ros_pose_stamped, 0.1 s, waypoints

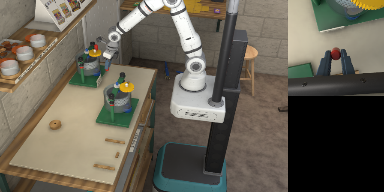R 565 36 152, 24 -5 -97, -18 -98 0, 18. Base. Camera 84 1625 1166, 13 -79 -60, -99 -17 1
pose: {position: {x: 0.5653, y: 0.0362, z: 0.1523}, orientation: {x: 0.988, y: -0.088, z: 0.124, w: 0.012}}
gripper: {position: 0.0185}
base: {forward: 0.0000, left: 0.0000, turn_left: 0.000}

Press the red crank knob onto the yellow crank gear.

pose: {position: {x: 0.5017, y: 0.1177, z: 0.2182}, orientation: {x: 0.959, y: -0.258, z: 0.117, w: 0.029}}
gripper: {position: 0.0095}
base: {forward: -0.0005, left: 0.0000, turn_left: 0.000}
